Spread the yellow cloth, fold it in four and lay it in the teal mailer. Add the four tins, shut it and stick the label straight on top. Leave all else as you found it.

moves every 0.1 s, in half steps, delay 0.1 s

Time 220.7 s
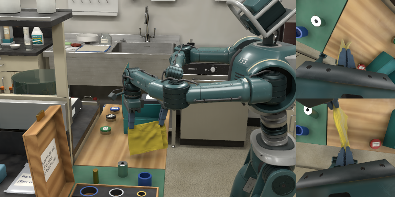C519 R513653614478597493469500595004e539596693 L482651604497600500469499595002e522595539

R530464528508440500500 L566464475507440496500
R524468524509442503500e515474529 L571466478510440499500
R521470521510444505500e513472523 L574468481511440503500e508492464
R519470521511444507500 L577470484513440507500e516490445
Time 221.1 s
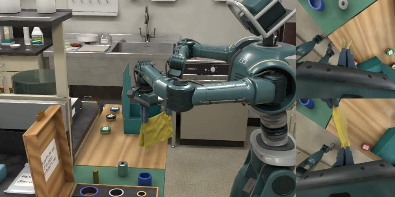C519 R519644621483598489429495571004e544591701 L497643599499600506431495572002e524592525

R519472519513442508500 L577470484513440508500
R518470517514442510500 L575468485513440508500
R516470518512444511500 L573470486513442508500
R514472517509448510500 L565474488513448507500
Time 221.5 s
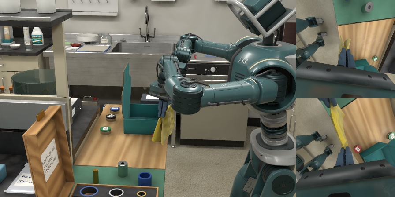C519 R523637625481598490407485533004e547586705 L513636595488599512407484534002e528589514

R507484510506468506500 L539484492508468504500
hold
R499502503
hold
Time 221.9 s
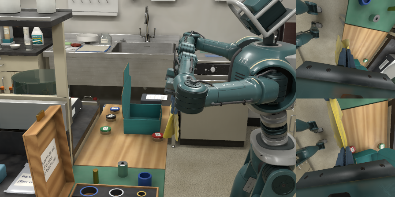C519 R525633627479597489402480508004e549584708 L523632594481597515403479509002e530588511

hold
hold
hold
hold
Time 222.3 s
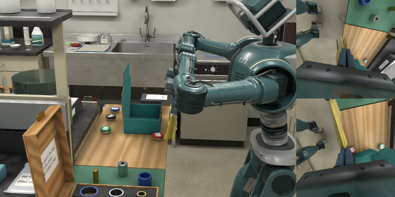C519 R525633627479597489402480508004e549584708 L523632594481597515402480509002e530588511

hold
hold
hold
hold
